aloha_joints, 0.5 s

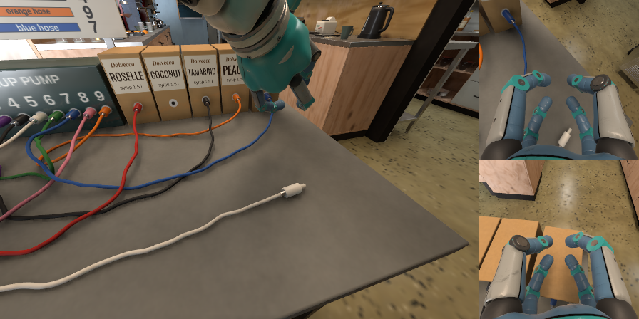R joints 100 26 -102 53 -98 26 -3, 743 -34 226, 74 34 -57, -7 -81 -58, 27, tips 0 -20 123, 20 0 123, 0 20 124, -20 0 123. L joints 101 28 -101 114 -148 55 75, 449 -64 135, 60 -47 -65, 20 -70 69, 33, tips 0 23 123, 23 0 123, 0 -23 123, -23 0 123. Torso joints 443. Base. Head 3 39. Camera 163 5 226, 77 4 -63, 5 -100 0
[1.754, 0.485, -1.760, 1.995, -2.590, 0.952, 1.301, 0.26, 0.000, 0.023, 0.123, 0.023, 0.000, 0.123, 0.000, -0.023, 0.123, -0.023, 0.000, 0.123, 1.754, 0.447, -1.774, 0.929, -1.717, 0.450, -0.053, 0.21, 0.000, -0.020, 0.123, 0.020, 0.000, 0.123, 0.000, 0.020, 0.124, -0.020, 0.000, 0.123, 0.443, 0.000, 0.000, 0.000, 0.052, 0.682]

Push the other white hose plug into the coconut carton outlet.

[1.838, 0.514, -1.827, 2.242, -2.615, 0.905, 1.160, 0.26, 0.000, 0.023, 0.123, 0.023, 0.000, 0.123, 0.000, -0.024, 0.123, -0.024, 0.000, 0.123, 1.754, 0.448, -1.776, 0.933, -1.726, 0.447, -0.043, 0.22, 0.000, -0.020, 0.123, 0.020, 0.000, 0.123, 0.000, 0.020, 0.124, -0.020, 0.000, 0.124, 0.445, 0.000, 0.000, 0.000, 0.054, 0.680]
